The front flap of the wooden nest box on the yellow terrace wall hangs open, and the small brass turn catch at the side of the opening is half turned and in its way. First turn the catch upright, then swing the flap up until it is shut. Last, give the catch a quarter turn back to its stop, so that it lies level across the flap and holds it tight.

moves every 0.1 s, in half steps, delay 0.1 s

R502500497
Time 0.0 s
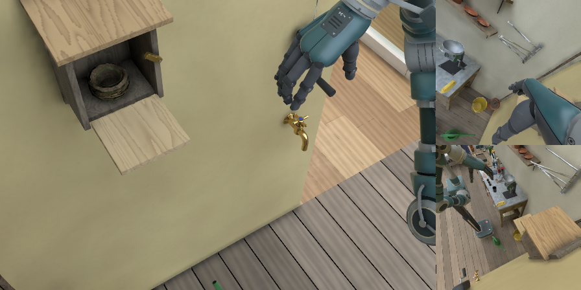C553 R549657397501600500416501446096t515488623i521606624m504606625r487607622l472604602e609672439

Rt507504501i500503499m500501500
Rt537527501i501509496m500509499r500504499
Rt558557487i503525486m500522495r499513495l497504497
Rt552583467i505531479m500539482r497528485l494509493
Rt513589453i505531475m500536479r495531480l490516486
Rt487564462l491516485
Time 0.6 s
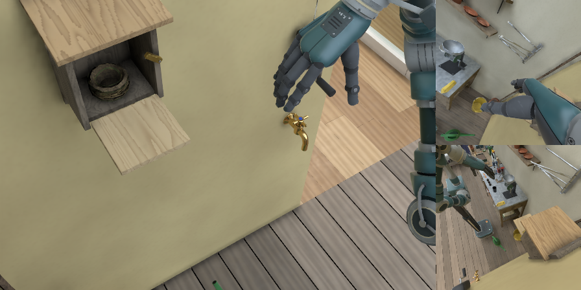C553 R549657397501600500416501446075t573537613i524627613m504629620r486620617l470606601e609672440

Ri501503496m501507493r498509492l494508492
Rt488511495i500499501m501499501r500503497l497503497
Rt494498506i501489511m500474517r501489509l499499500
Rt490489513i502483513m500417515r503441520l502475513
Rt482483516i503481514m501394474r506401493l511433505
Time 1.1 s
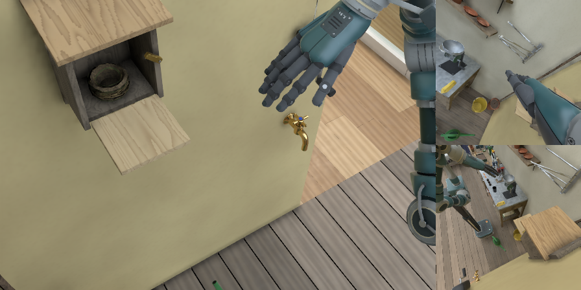C553 R549657397501600500416501446026t560600578i527638603m505645609r483640602l461618592e609672440

Rt474483512i502479512m501419446r506411452l516422472
Rt477490505i501490506m501467448r504452439l513446453
Rl507483458
Rt493495497i499495502m500500493l503500484
Rt503492497i499496501m500501495r500501496l501501494
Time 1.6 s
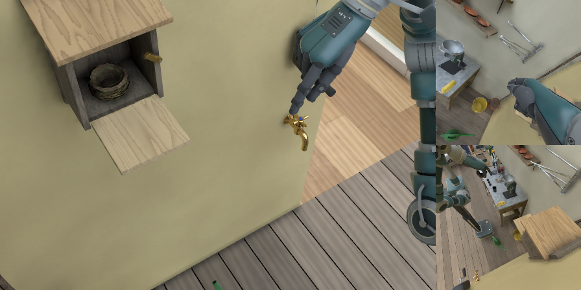C553 R549657397501600500416501446000t530587597i529615620m505539569r490537562l478536562e609672440

R490508500502504504500t501497499i500496501l500501497
R471522507503510510500t500497500i500499500l500500498
R452540513504516515500m500500499l500500498
R437552520505522521500
R430556524506526523500
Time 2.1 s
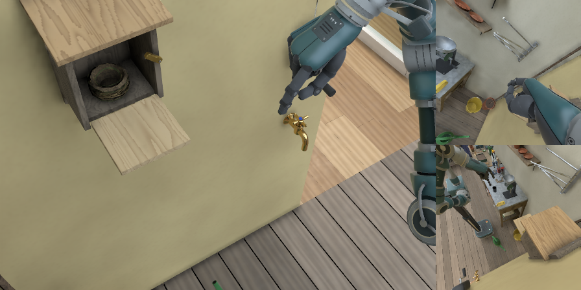C553 R543661399495600502413496451000t533579594i529610621m505540564r490538558l478537555e608675442

R428556526507526525500
R433552526507526525500
R436550528507526525500
R439548531507526525500e504530522
R441548532506526526500e506526519
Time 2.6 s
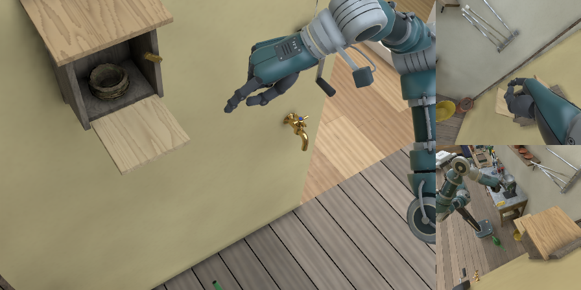C553 R523676407476596511406479473000t533578594i529610621m505540564r490538558l478537554e608684450

R445546533506528526500e506524516
R449544535507528525500
R451542534507526525500
R456540535507526525500
R460538536507526525500
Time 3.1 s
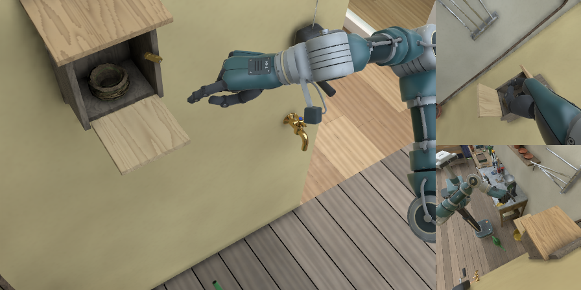C553 R508688417459588524409459494000t533578595i529610621m505540564r490538558l478537554e609689453

R463538535507528525500
R468538536507528525500
R472538537507528525500
R476536537507528525500
R479536537507526525500
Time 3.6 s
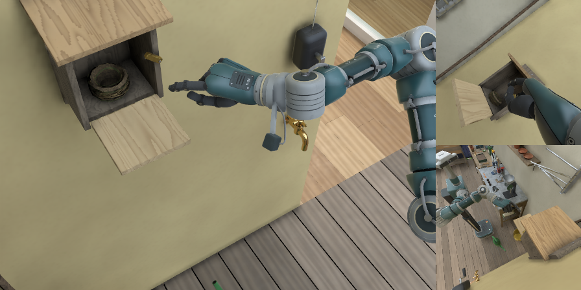C553 R497698428449576541421440513000t533578595i529610621m505540564r490538558l478537554e607692455

R483534535507526525500e474510502
R487534532508526523500
R493530524508524520500
R497522518506518516500
R500512510503510510500
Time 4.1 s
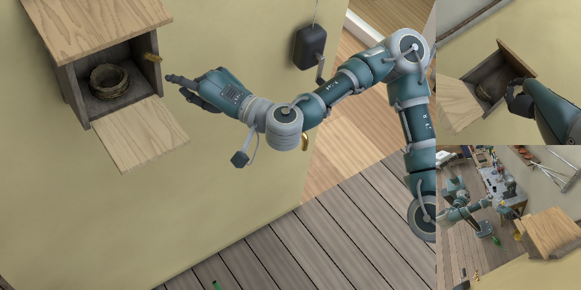C553 R493706438446562557440424525000t533578595i529610621m505540564r490538558l478537554e600694455

R502504504
hold
R504498498500502500500
hold
hold
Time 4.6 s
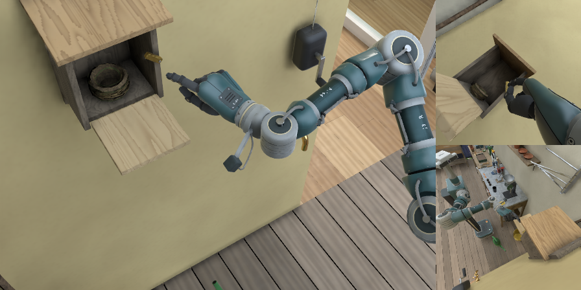C553 R492708440446559561444421527000t533578595i529610621m505540564r490538558l478537554e598695455

hold
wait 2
R505496496
hold
hold
R504498498
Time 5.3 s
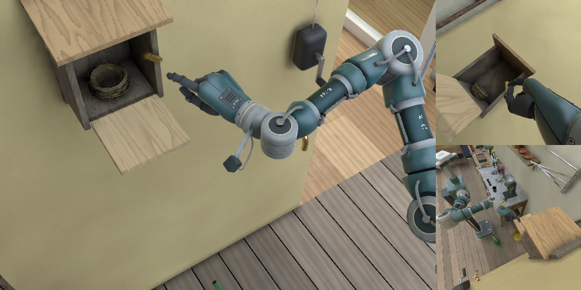C553 R493708439447559561444421527000t533578595i529610621m505540564r490538558l478537554e598695455

hold
R500500500
R485504507
R467508516
R450512526
R445514533e471514497
R455508537
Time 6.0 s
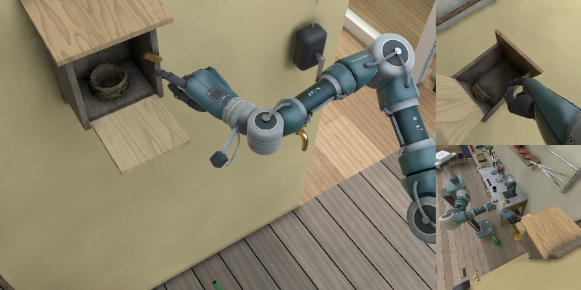C553 R484710444447559561444422527000t533578595i529610621m505540564r490538558l478537554e594698455

R472498537
R492486529
R511476520
R521472515
R527472514
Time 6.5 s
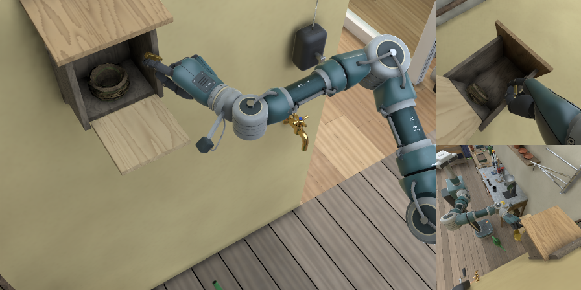C553 R479708451447559561444422527000t533578595i531608622m505540564r490538558l478537554e593698455

R530476516
R530484516i497503499
R522490510
Ri496502500
hold
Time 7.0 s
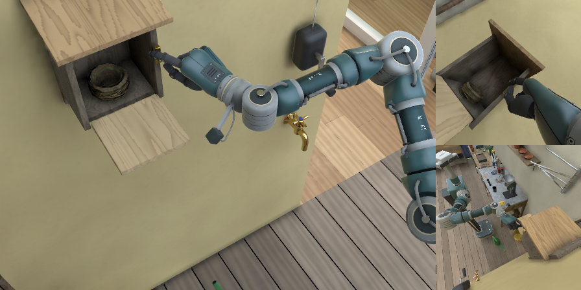C553 R483705454447559560443422526000t533578595i533611621m505540564r490538558l478537554e599696456

R511492505
R510492502i494500500
R502494487
R499500470i493500500e472504495
R515518454500502507500i493499500e481504496
R533540445503500510500
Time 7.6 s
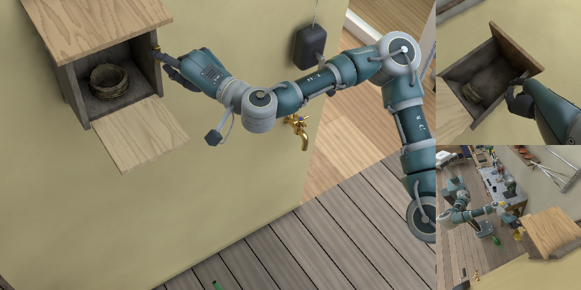C553 R483705452447559561444422527000t533578595i528611621m505540564r490538558l478537554e598696455

R550564447505500511500i501499500
R555580453504498512500i504500500
R557590457504498512500e497510505
R556594461505500511500e484510501
R552596468504500508500e476516500
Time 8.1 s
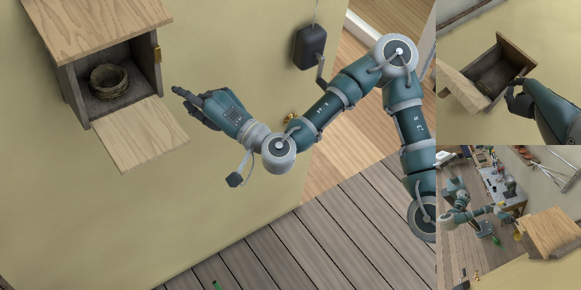C553 R494722439441551562452415524000t533578595i528610621m505540564r490538558l478537554e597699456

R544600472503500507500e464528499
R528604478503500507500e448540498
R510600478502500504500
R479570471
R452534461
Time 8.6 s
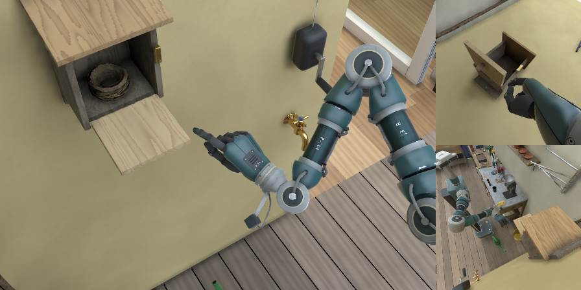C553 R503747433437545563458412521000t533578595i528610621m505540564r490538558l478537554e586707456

R448494463500502500500
R460464474500502503500
R479444488
R492434501499502504500
R495420511498506506500
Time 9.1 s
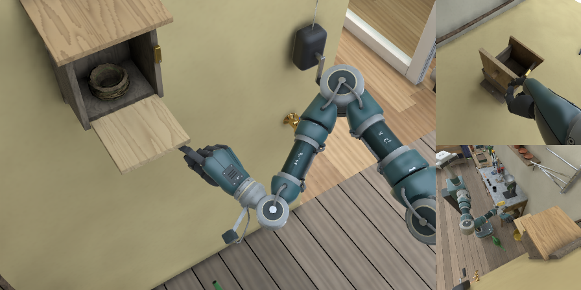C553 R492746425438544564459411521000t533578595i528609621m505540564r490538558l478537554e577720455

R487414518498508506500
R478416528500508507500
R472420539501508508500i500502500
R466430549500508507500
R463440557499508509500i501504499
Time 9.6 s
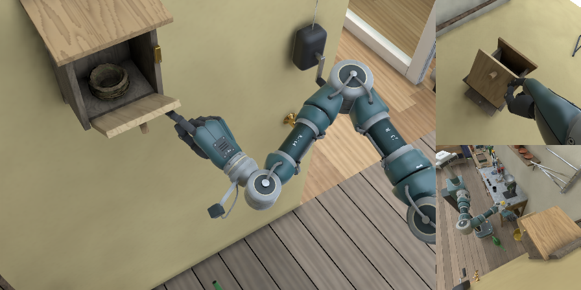C553 R487725432439542568465410524000t533578595i528608622m505540564r490538558l478537554e579718456

R463456557499508509500
R466470552500506507500
R473482542501504506500i500504498
R480490532
R484494526500502503500
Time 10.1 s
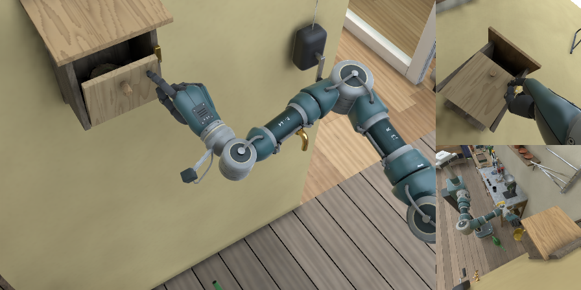C553 R477715446442539571472408527000t533578595i529611621m505540564r490538558l478537554e579719456

R490496522i499500500
R495496514
Ri499499500
Ri500499500
Ri500499500
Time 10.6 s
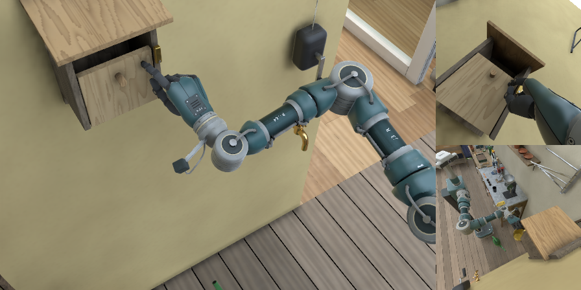C553 R474714450441538572473407526000t533578595i529611621m505540564r490538558l478537554e579719456

R504500501
R514494490i499499501
R527488480i499498501
R546478483i500499501
R559474495e545450509
R566474514
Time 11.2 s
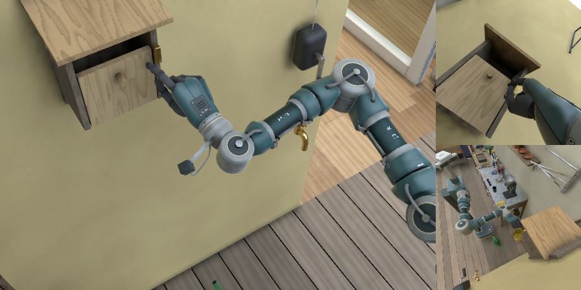C553 R478712448442538572473408527000t533578595i529610621m505540564r490538558l478537554e581716456

R558478529
R530486538
R498492538
R477496518
R471496497
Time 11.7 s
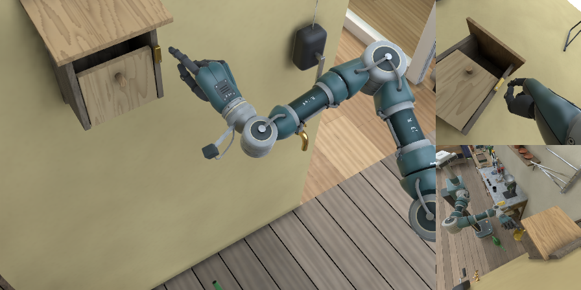C553 R488707456442538572473408527000t533578595i529610622m505540564r490538558l478537554e594706458

R471498482
R473500479
R473506479i502501499
R471514479
R472522480
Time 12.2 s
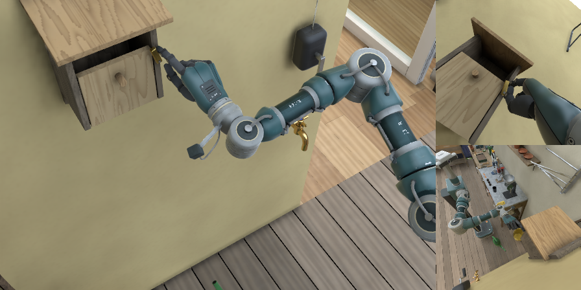C553 R481707454442538572474408528000t533578595i526610622m505540564r490538558l478537554e586712457

R478528482i504498500
R486528488i504497501
R491524491i504496501
R495516494i504496502
hold
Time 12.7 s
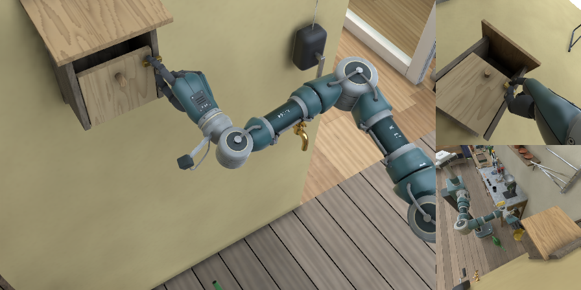C553 R476712451442538572474407527000t533578595i528615619m505540564r490538558l478537554e581717456

Ri503494503
R501504496i502492503
Ri501491504
Ri500490504
R505494489i500489504
R512480479i499489505
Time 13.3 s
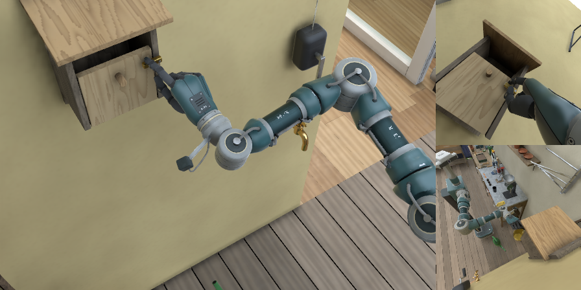C553 R476713451442538572474407527000t533578595i531616619m505540564r490538558l478537554e580717456

R525474464i499488504
R537476450i498491503
R549478437i499502499e495500497
R556480427i499506498e487506494
R550482435i500507498
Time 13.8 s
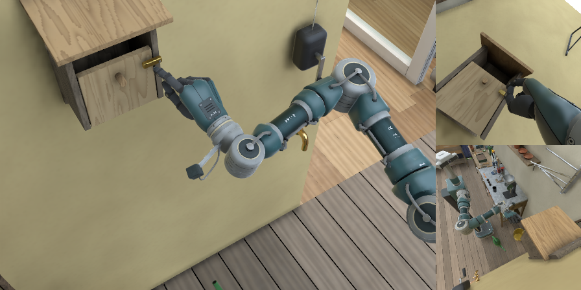C553 R482708441442538572473408527000t533578595i529603624m505540564r490538558l478537554e580717456

R536486452
R520494475
hold
hold
hold
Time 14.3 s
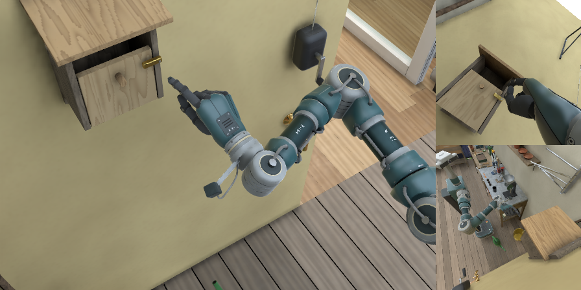C553 R490705431442538572473408527000t533578595i529610622m505540564r490538558l478537554e577721455

hold
hold
hold
R504498498
hold
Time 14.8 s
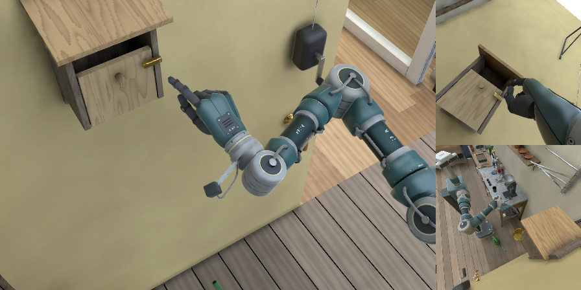C553 R490705431442538572473408527000t533578595i529610622m505540564r490538558l478537554e577721455

hold
hold
hold
hold
hold
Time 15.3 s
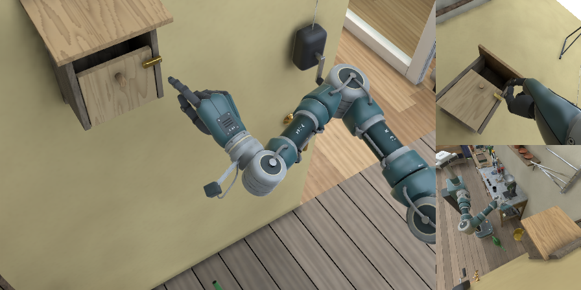C553 R490705431442538572473408527000t533578595i529610622m505540564r490538558l478537554e577721455

done
